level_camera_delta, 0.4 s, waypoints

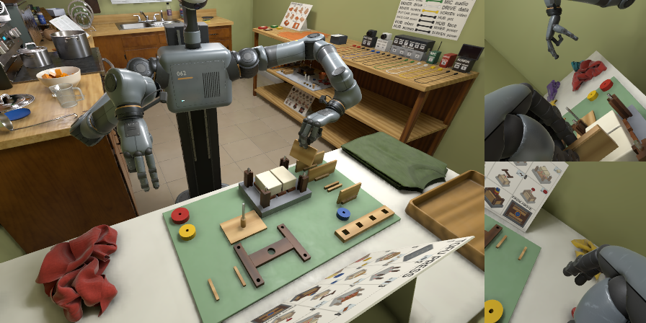R -241 419 516, 0 100 0, 31 0 -95, 96, tips 16 -12 122, 29 106 123, 6 107 124, -13 40 66. L 218 475 733, -28 92 -28, 76 39 52, 3, tips 17 -36 123, 24 -55 124, 6 -55 124, -13 -42 56. Camera 672, 0 60 80, 100 0 0

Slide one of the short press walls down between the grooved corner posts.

R500500500t500501500i500500500m500500500r500500500 L489513502498515503497t502482494i499510496m500509496r500500500
